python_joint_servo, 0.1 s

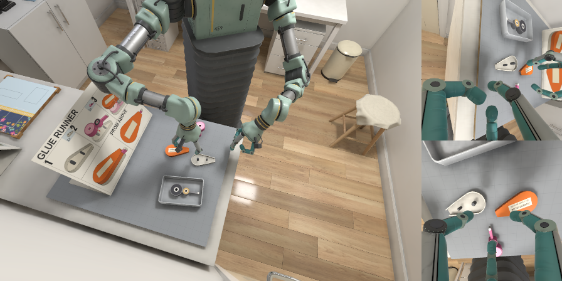R joints 75 51 -90 109 -134 98 6, 457 -265 88, 1 0 -100, -92 -39 0, 74, tips 0 -45 146, 39 23 146, -39 23 147. L joints 47 12 -53 88 -140 83 -51, 521 -92 88, 10 -66 -74, 11 -74 67, 9, tips 0 0 147, 16 -9 108, -16 -9 108. Torso joints 473. Base. Camera 864 -320 859, -46 16 -87, 29 96 3
right.servo_j([1.308, 0.893, -1.575, 1.909, -2.334, 1.717, 0.105])
right.gripper.move(0.074)
right.move_thumb(0.000, -0.045, 0.146)
right.move_index(0.039, 0.023, 0.146)
right.move_middle(-0.039, 0.023, 0.147)
left.servo_j([0.814, 0.217, -0.923, 1.541, -2.450, 1.445, -0.898])
left.gripper.move(0.009)
left.move_thumb(0.000, 0.000, 0.147)
left.move_index(0.016, -0.009, 0.108)
left.move_middle(-0.016, -0.009, 0.108)
torso.move(0.473)
base.move(0.000, 0.000, 0.000)

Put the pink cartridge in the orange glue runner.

right.servo_j([1.276, 0.885, -1.598, 2.121, -2.406, 1.745, 0.227])
right.gripper.move(0.075)
right.move_middle(-0.039, 0.022, 0.147)
left.move_thumb(0.000, -0.001, 0.147)
left.move_index(0.016, -0.009, 0.109)
